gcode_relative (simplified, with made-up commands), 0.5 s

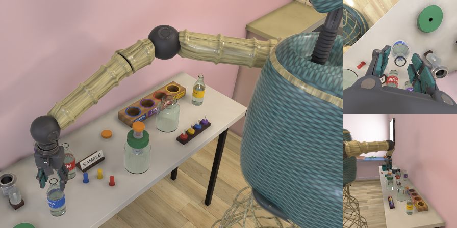R 673 443 161, 0 0 -100, 90 44 0, 54. Base. Camera -39 1032 1197, 35 -69 -63, -85 -51 8

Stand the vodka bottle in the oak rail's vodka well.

G91 G1 X0.3 Y0.3 Z-2.1 A-0.1 B0.1 C0.0 S0.0
